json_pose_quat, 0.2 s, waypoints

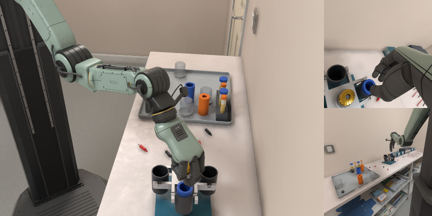R 790 185 186, -1 0 -100, 100 6 -1, 19, tips 19 37 149, 31 75 150, 8 76 150, -13 49 80. Base. Camera 1317 -233 883, -68 44 -58, 54 84 0
{"arm": {"position": [0.790, 0.185, 0.186], "rotation": [0.002, -0.685, -0.728, 0.002], "gripper": 0.019, "thumb": [0.019, 0.037, 0.149], "index": [0.031, 0.075, 0.150], "middle": [0.008, 0.076, 0.150], "ring": [-0.013, 0.049, 0.080]}, "base": [0.000, 0.000, 0.000]}

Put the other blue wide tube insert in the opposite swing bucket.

{"arm": {"position": [0.766, 0.203, 0.195], "rotation": [0.003, -0.685, -0.728, 0.003], "gripper": 0.036, "thumb": [0.019, 0.027, 0.149], "index": [0.031, 0.085, 0.150], "middle": [0.008, 0.085, 0.150]}}
